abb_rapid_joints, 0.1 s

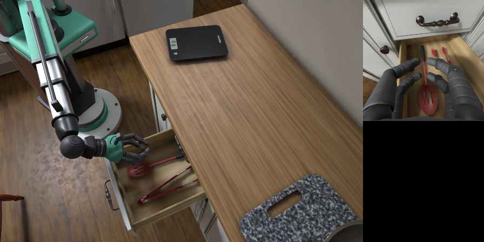R joints 26 96 123 57 -81 5, 799 -142 748, 50 68 -54, 81 -59 1, 10, tips 19 -13 146, 18 13 147, -18 14 146, -18 -12 147. Torso joints 551. Camera 1152 -373 1601, -32 41 -85, 79 62 0
MoveAbsJ [26.2,95.6,123.0,56.8,-81.4,5.1], vmax, fine, tool0;
g_MoveTo 10.4;
Set_thumb [18.5,-13.0,146.3];
Set_index [18.4,13.4,146.5];
Set_middle [-18.4,13.8,146.5];
Set_ring [-18.4,-12.2,146.6];
Set_torso [550.6];

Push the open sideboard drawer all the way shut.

MoveAbsJ [30.3,86.4,113.4,59.5,-82.3,4.5], vmax, fine, tool0;
g_MoveTo 2.4;
Set_thumb [18.5,-10.3,146.3];
Set_index [18.4,7.9,145.5];
Set_middle [-18.4,8.8,145.5];
Set_ring [-18.4,-7.4,145.6];
